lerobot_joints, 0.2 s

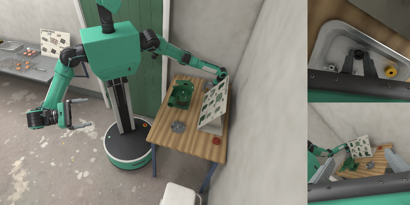R joints 18 37 7 118 -62 80 -20, 480 -225 534, 9 99 -12, 91 -13 -40, 110. L joints -16 50 37 40 54 -71 -85, 163 875 18, 0 -1 -100, -39 -92 1, 20. Torso joints 807. Base. Camera 1106 -127 1151, -65 25 -72, 37 93 -2
{"right_j1.pos": 18.4, "right_j2.pos": 37.3, "right_j3.pos": 6.9, "right_j4.pos": 117.9, "right_j5.pos": -62.2, "right_j6.pos": 79.5, "right_j7.pos": -19.5, "right_grip.pos": 100, "left_j1.pos": -16.2, "left_j2.pos": 49.7, "left_j3.pos": 37.1, "left_j4.pos": 39.9, "left_j5.pos": 53.5, "left_j6.pos": -70.9, "left_j7.pos": -85.3, "left_grip.pos": 18, "t1.pos": 806.7, "forward.pos": 0.0, "left.pos": 0.0, "turn_left.pos": 0.0}

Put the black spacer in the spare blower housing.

{"right_j1.pos": 18.4, "right_j2.pos": 37.3, "right_j3.pos": 6.9, "right_j4.pos": 117.9, "right_j5.pos": -62.1, "right_j6.pos": 79.5, "right_j7.pos": -19.5, "right_grip.pos": 100, "left_j1.pos": -18.0, "left_j2.pos": 49.7, "left_j3.pos": 38.2, "left_j4.pos": 42.4, "left_j5.pos": 53.9, "left_j6.pos": -72.1, "left_j7.pos": -84.2, "left_grip.pos": 0, "t1.pos": 806.7, "forward.pos": 0.0, "left.pos": 0.0, "turn_left.pos": 0.0}
